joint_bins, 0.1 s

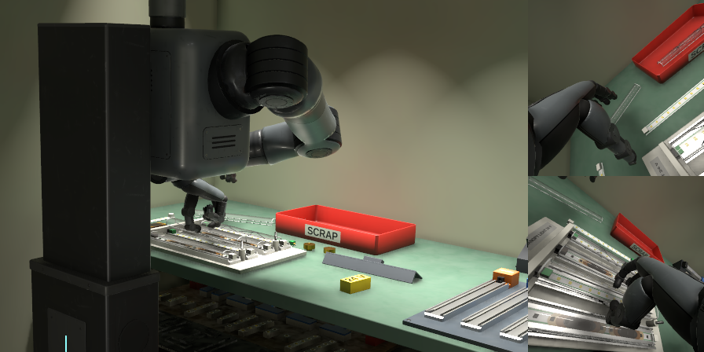R joints 71 -4 -97 97 39 -105 134, 346 193 911, 0 -4 -100, 96 -27 1, 12, tips 17 25 108, 25 64 110, 6 44 65, -13 41 58. L joints 4 30 6 116 32 -82 4, 540 362 986, 1 -1 -100, -99 11 -1, 96, tips 17 13 122, 29 -106 123, 6 -107 125, -18 -107 121. Torso joints 735. Base. Camera -889 -1035 1331, 75 64 -16, 65 -76 2

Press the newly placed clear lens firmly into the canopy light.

133 129 129 131 133 128 130 0 128 128 128 128 128 128 128 128 128 128 128 128 128 128 128 128 128 128 128 255 128 128 128 128 128 128 128 128 128 128 128 128 128 128 128 128
